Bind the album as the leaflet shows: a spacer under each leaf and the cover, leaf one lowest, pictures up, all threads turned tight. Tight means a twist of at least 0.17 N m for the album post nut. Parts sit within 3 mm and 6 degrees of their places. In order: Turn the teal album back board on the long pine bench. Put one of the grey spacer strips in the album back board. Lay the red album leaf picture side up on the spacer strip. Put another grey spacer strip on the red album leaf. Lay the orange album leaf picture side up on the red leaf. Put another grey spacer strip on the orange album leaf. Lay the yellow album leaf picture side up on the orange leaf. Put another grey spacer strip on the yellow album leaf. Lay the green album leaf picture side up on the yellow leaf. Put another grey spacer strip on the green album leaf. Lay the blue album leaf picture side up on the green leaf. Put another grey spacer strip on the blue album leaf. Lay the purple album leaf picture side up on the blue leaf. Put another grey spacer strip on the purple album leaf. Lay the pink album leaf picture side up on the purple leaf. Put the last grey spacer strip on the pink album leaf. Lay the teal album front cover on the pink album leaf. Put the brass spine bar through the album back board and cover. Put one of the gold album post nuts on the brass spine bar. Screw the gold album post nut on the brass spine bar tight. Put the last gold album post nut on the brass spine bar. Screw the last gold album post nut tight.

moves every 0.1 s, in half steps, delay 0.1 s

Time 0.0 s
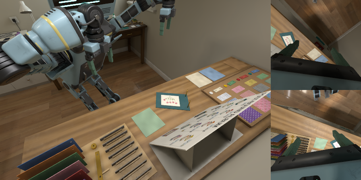C543 R462583376500600500548500588110e403548329 L545572456500600500548500588110e516542523

hold
B502502498
B506507492
B512513483
B519519475
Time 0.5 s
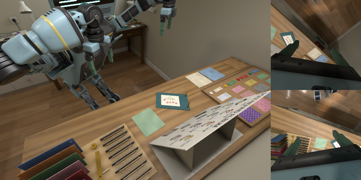C543 R462583376501600500550500586110e403548330 L547572454500600500551500586110e521542521

B524524469
B528528464
B531531461
B533532458
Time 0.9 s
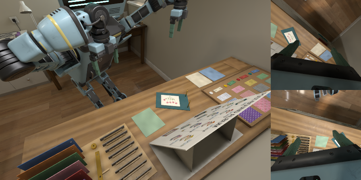C543 R469583374501600500559500581110e405548335 L562572442500600500560500580110e543542512

B533532458
B531531459
B529529462
B525526467
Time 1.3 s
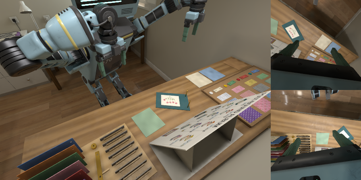C543 R477583371500600500569500572110e407548340 L577572427500600500569500572110e567542498

B521521473
B515515480
B509509488
hold
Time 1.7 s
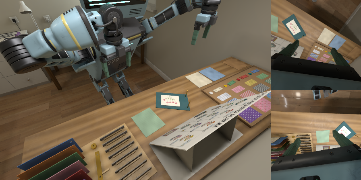C543 R480583369500600500573500568110e409548343 L585573418500600500574500568110e579542490

hold
hold
hold
hold
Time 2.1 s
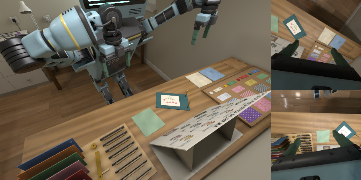C543 R480583369500600500573500568110e409548343 L584572418500600500574500568110e578542490

R502498500 L500498500
R498488500e510510491 L498486500e511512493
R498470500e519514485 L498470500e519518485
R500458500498500499500e521504486 L500456502e514508484
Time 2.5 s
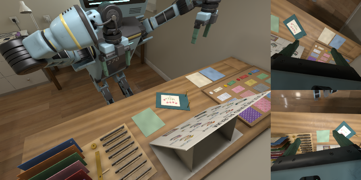C543 R480580369501600500573500568110e411549341 L584568418500600500574500567110e580544488

R500448500e523492492 L500446502498500499500e506490484
R499448502e517484496 L499448502e498474490
R499460502e510482499 L498462500e495466497
R500466500e508480500 L500466500e493464498
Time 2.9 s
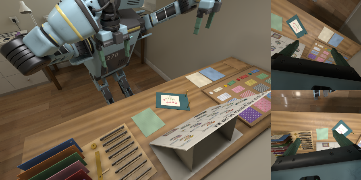C543 R479569369501600499573500568110e415546340 L584558419501600499574500567110e581539486

R502466500e506480500 L500466498e494464500
R500464500e507480502 L500464498e491462498
R500470500e509486502 L501470498e491464498
R501486498500500502500e503492503 L504490499502500501500e494474501
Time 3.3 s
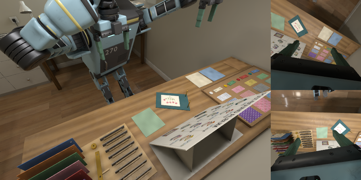C543 R479561369501600499573500568110e417542341 L584550418501600499574500567110e579531486

R503500497502500501500 L503504497
hold
R500506498
hold
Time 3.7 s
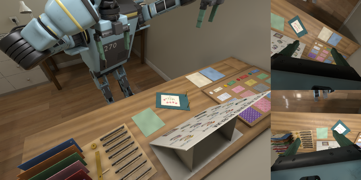C543 R480562369500600500573500568110e417542341 L584551418500600500574500567110e579530486

hold
L494528483497496503460e501502504
L489562464490492511460e504506509
L481586449479484522460e515528519
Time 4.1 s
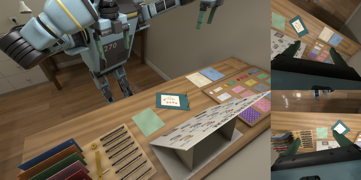C543 R480561369500600500573500568110e417542341 L583557414497600497572504569087e579530487

L474598441469476533464e527556524
L471608435471472540500e529586507
L470604433480468544500e520584491
L474602432504466538500
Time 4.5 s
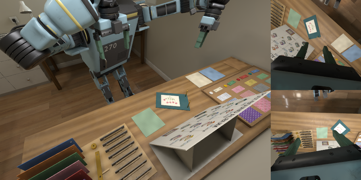C543 R480561369501600500573500568110e417542341 L577580400472593476550536579051e584546488

L477606434526466528500
L483606432533466508500
L491606434536468487500
L499608438530472465500
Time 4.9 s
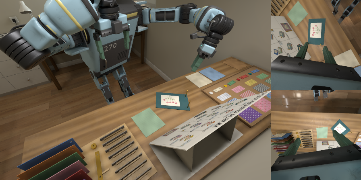C543 R480561369500600500573500568110e417542341 L573603386470595489525519595051e578554467

L505608447524478450500
L507594463516484457500
L507576480506490474500
L506544492501496487500
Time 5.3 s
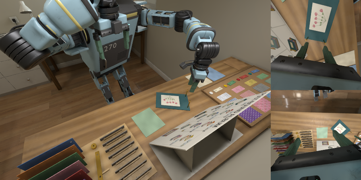C543 R480561369500600500573500568110e417542341 L574624377498600500515500599051e569559453

hold
hold
hold
hold
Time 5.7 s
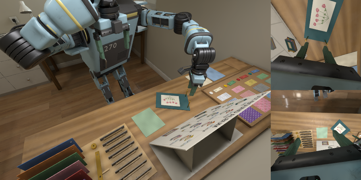C543 R480561369500600500573500568110e417542341 L574626377500600500515500599051e568560453

hold
R500500500500500500484 L501522504500498500500e500502500
R500500500500500500469 L500542508500496500500
L500548506
R500500500500500500468 L500544502
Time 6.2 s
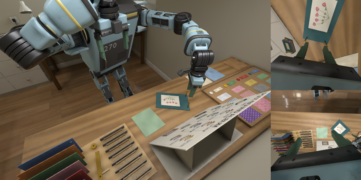C543 R480561369500600500573500568088e417542341 L574632378500600500513500599051e568562453

L500536500
R500498500500500500481 L500524500
L500512500
hold
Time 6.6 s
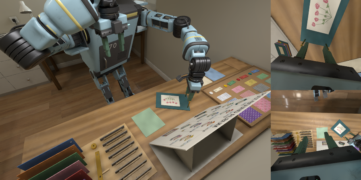C543 R480561369500600500573500568047e417542341 L574639378500600500513500599051e568566452

L500500500
R500500500500500500485 L500500500500500500522
L500498500
R500500500500500500482 L500496500
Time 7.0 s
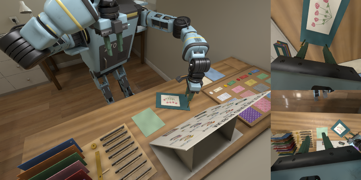C543 R480561369500600500573500568032e417542341 L575639378500600500513500599064e568566452

hold
L500496500
hold
L500496500
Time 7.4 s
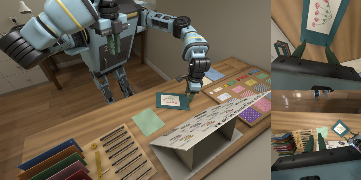C543 R480561369500600500573500568015e417542341 L575639378500600500513500599067e568565452

L500482500
L496468501500494502500
L487466505500480502500
L478474510500464500500
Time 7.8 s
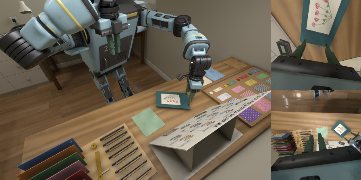C543 R480561369500600500573500568015e417542341 L574634378500600500509500600067e569562453

L474486513500454500500
L471496514500448502500
L468498512500446502500
L469500514500446502500
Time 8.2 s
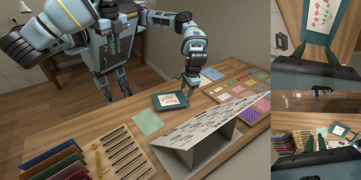C543 R480561369500600500573500568015e417542341 L568632381500600500473500596067e571559456

L469502514500448502500
L469502514500448500500
L467502515500446500500e503484505
L467500515500446502500
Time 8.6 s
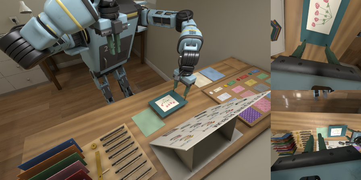C543 R480561369500600500573500568015e417542341 L561632384501600500437501578067e572557458

L467500515500448502500
L467498515500448502500
L467500515500446502500
L467500515500446502500
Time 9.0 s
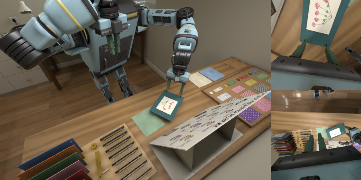C543 R480561369500600500573500568015e417542341 L553632387500600500411500546067e572555458

L467500515500446500500
L467500515498446500500
L465498515499448502500
L467498517500448502500e495482497
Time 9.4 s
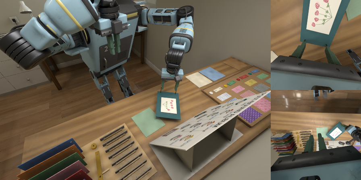C543 R480561369500600500573500568015e417542341 L546633391500600500400500507067e572553459

L467498517500448500500e495482497
L465498515500446500500e495486497
R500502500 L465500515500446502500
L467498515498448500500
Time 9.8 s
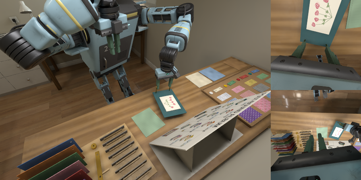C543 R480561369500600500573500568015e417542341 L539632394500600500406500466067e571549458

L467502517500448500500
L469502514500446500500
L471506514500446500500
L474512513500450500500
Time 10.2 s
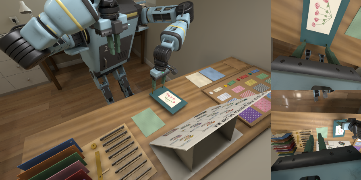C543 R480561369500600500573500568015e417542341 L531633398500600500427500431067e570548457

L482518509499460502500
L489520505499470502500
L496514501500482500500
hold
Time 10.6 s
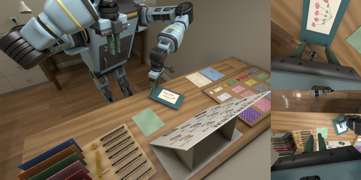C543 R480561369500600500573500568015e417542341 L528637400499600500449500414067e569550456

hold
hold
hold
L500502500
L500506500
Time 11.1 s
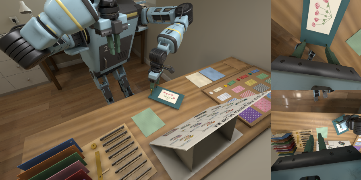C543 R480561369500600500573500568015e417542341 L528637399499600500450500413067e569550456

L500508500
L500508498
L501508498e497498497
L502508500
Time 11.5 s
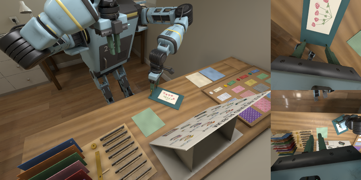C543 R480561369500600500573500568015e417542341 L528639399500600500450500413066e569551455

L502506500
L500500500
hold
hold
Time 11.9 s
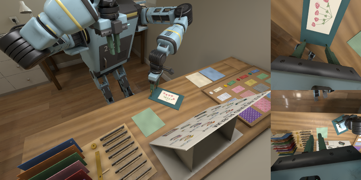C543 R480562369500600500573500568015e417542341 L528639399500600501450501413067e569550454

hold
hold
hold
L500500500500500500490
L500500500500500500490
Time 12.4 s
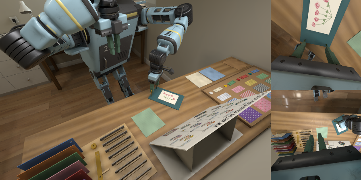C543 R480561369500600500573500568015e417542341 L528639399500600500450500413066e569550455

L500500500498500500492
hold
L500500500500500500500
hold
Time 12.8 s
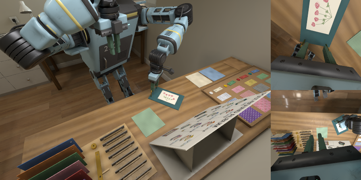C543 R480561369500600500573500568015e417542341 L528639399500600500450500413051e569550455

L500490500500500500460
L500474500
L500462500
L500460500
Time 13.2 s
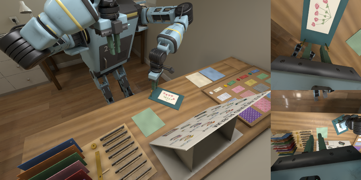C543 R480561369500600500573500568015e417542341 L528636399500600500450500413015e569548456

L502456491489506507500
L504452476471514518500
L508456465456520528500
L508470459445520535500
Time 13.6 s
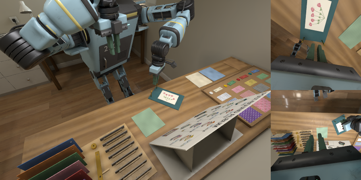C543 R480561369500600500573500568015e417542341 L528625396490598486445482418011e576547466

L509480454439520536500
L509484454437520535500e540574583
L510486458435518529500e526578570
L509488465438516522500
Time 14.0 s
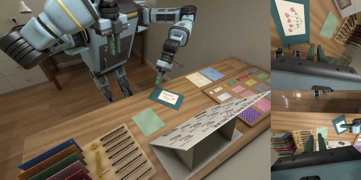C543 R480561369500600500573500568015e417542341 L530621386461576448445436447011e584563483

L510488468442514515500
L512490474444510506500
L511492477444508498500
L510494481444506490500
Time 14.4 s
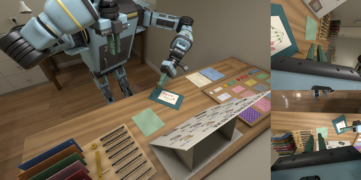C543 R480561369500600500573500568015e417542341 L532618379449544426448416486011e584583492

L511494485444502481500
L512494491444500473500
L509494494444498465500
L512496497445496456500
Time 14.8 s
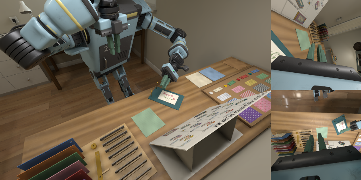C543 R480561369500600500573500568015e417542341 L534617377452518414435427521011e575606500

L513496501448494449500
L514496505452494442500
L515498509461494436500
L515498511468494432500
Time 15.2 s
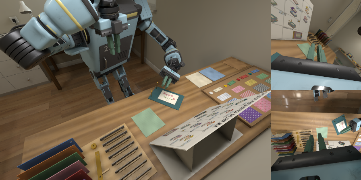C543 R480561369500600500573500568015e417542341 L537616377459502409413470539011e564621504

L516496513474494430500
L516496514481494433500
L519496516489494441500
L519496516495494448500
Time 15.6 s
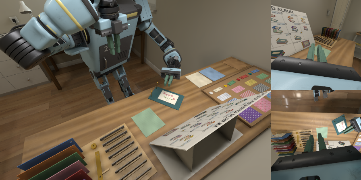C543 R480561369500600500573500568015e417542341 L541615380464505407410524536011e567617509

L516494514499492455500e519474516
L516496513505492462500e493506514
L518496514508490465500
L523494519515484461500
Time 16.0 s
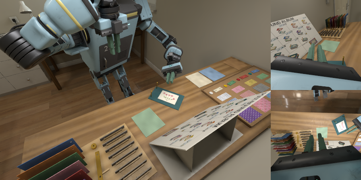C543 R480561369500600500573500568015e417542341 L545614383473516405421553531011e567616512

L533490523524478457500
L544486526532472455500
L551480530538466453500
L554474532539466457500e531464459
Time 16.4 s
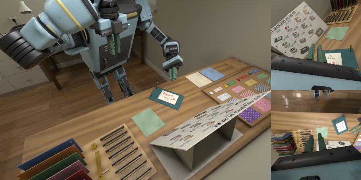C543 R480561369500600500573500568015e417542341 L553611389499539408436571531011e567617509

L555470527532476465500e542448464
L544476518523488476500
L521490509512496489500
hold
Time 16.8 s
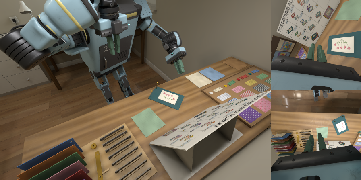C543 R480561369500600500573500568015e417542341 L563606394524554419449578537011e573609504

hold
hold
hold
R501518496511488493500e470504497
R501532496521474484500e445512496
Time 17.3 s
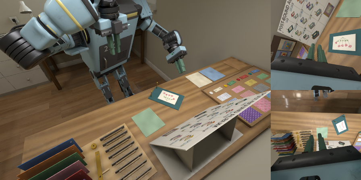C543 R480562369501600501572499569015e414542341 L563606394524554420449578537011e573609504

R501524506533464475500e441526495
R507508521542456469500e451538494
R509498529545452466500
R508490531544450464500
